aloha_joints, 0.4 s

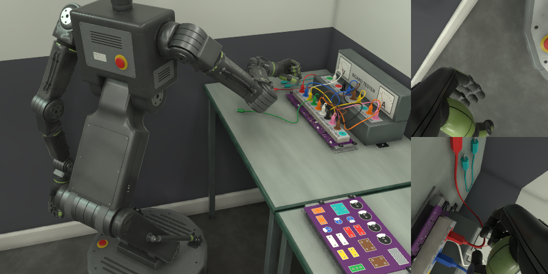R joints 36 35 -48 81 -27 -71 7, 605 -408 892, 20 -94 -29, 98 22 -4, 12, tips 17 28 107, 17 66 108, 6 44 74, -10 40 65, -22 40 59. L joints -33 11 -1 44 9 -29 37, -161 304 439, -69 -32 -65, -40 -58 71, 36, tips 15 -21 124, 21 -72 126, 4 -73 125, -12 -73 122, -27 -75 109. Torso joints 446. Base. Camera -963 -863 1668, 72 42 -55, 50 -87 -1
[-0.580, 0.189, -0.024, 0.765, 0.165, -0.505, 0.652, 0.38, 0.015, -0.021, 0.124, 0.021, -0.072, 0.126, 0.004, -0.073, 0.125, -0.012, -0.073, 0.122, -0.027, -0.075, 0.109, 0.631, 0.613, -0.841, 1.419, -0.469, -1.232, 0.117, 0.12, 0.017, 0.028, 0.107, 0.017, 0.066, 0.108, 0.006, 0.044, 0.074, -0.010, 0.040, 0.065, -0.022, 0.040, 0.059, 0.446, 0.000, 0.000, 0.000]

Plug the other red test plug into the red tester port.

[-0.580, 0.189, -0.024, 0.765, 0.165, -0.505, 0.652, 0.38, 0.015, -0.021, 0.125, 0.021, -0.072, 0.126, 0.004, -0.073, 0.125, -0.012, -0.073, 0.122, -0.027, -0.076, 0.110, 0.630, 0.680, -0.732, 1.672, -0.148, -1.344, -0.050, 0.13, 0.017, 0.028, 0.107, 0.017, 0.066, 0.108, 0.006, 0.044, 0.074, -0.010, 0.040, 0.066, -0.021, 0.039, 0.060, 0.446, 0.000, 0.000, 0.000]
